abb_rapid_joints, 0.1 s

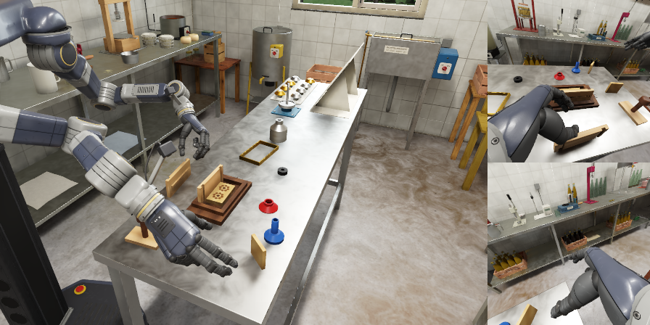R joints -45 61 83 97 -29 -53 19, 627 -265 188, 61 35 -71, 50 -87 0, 96, tips 15 -11 123, 24 105 125, 6 106 125, -10 40 66, -22 39 59. L joints 81 45 -83 92 90 -63 -1, 462 202 109, -17 -67 -72, -97 24 1, 34, tips 15 -22 124, 23 -71 125, 7 -71 125, -10 -41 65, -22 -40 58. Torso joints 656. Base. Camera 714 -734 669, -7 85 -53, 100 9 1
T_ROB_R: MoveAbsJ [-44.7,60.6,83.5,97.4,-28.6,-52.9,18.5], vmax, fine, tool0;
T_ROB_R: g_MoveTo 96.0;
T_ROB_R: Set_thumb [15.3,-11.4,123.2];
T_ROB_R: Set_index [24.1,104.9,124.5];
T_ROB_R: Set_middle [6.1,105.7,125.2];
T_ROB_R: Set_ring [-10.0,40.3,66.1];
T_ROB_R: Set_little [-21.6,38.7,59.4];
T_ROB_L: MoveAbsJ [81.0,45.4,-83.4,92.3,90.1,-63.1,-1.2], vmax, fine, tool0;
T_ROB_L: g_MoveTo 34.0;
T_ROB_L: Set_thumb [15.2,-21.9,124.0];
T_ROB_L: Set_index [23.5,-70.8,125.3];
T_ROB_L: Set_middle [6.8,-71.0,125.5];
T_ROB_L: Set_ring [-10.3,-41.1,64.8];
T_ROB_L: Set_little [-21.9,-39.6,57.9];
Set_torso [655.7];
Set_base [0.0,0.0,0.0];

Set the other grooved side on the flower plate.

T_ROB_R: MoveAbsJ [-44.6,60.5,83.5,97.2,-28.5,-52.7,18.6], vmax, fine, tool0;
T_ROB_R: Set_thumb [15.4,-12.1,123.1];
T_ROB_R: Set_index [24.0,105.0,124.2];
T_ROB_R: Set_middle [6.1,105.9,125.2];
T_ROB_R: Set_ring [-10.1,40.4,66.2];
T_ROB_R: Set_little [-21.3,38.4,59.4];
T_ROB_L: MoveAbsJ [87.7,42.9,-86.7,94.0,90.1,-65.0,-5.1], vmax, fine, tool0;
T_ROB_L: g_MoveTo 34.5;
T_ROB_L: Set_thumb [15.3,-22.0,124.0];
T_ROB_L: Set_index [23.4,-70.9,125.4];
T_ROB_L: Set_middle [6.8,-71.1,125.4];
T_ROB_L: Set_ring [-10.3,-40.2,65.2];
T_ROB_L: Set_little [-21.7,-39.7,57.9];
Set_torso [656.7];
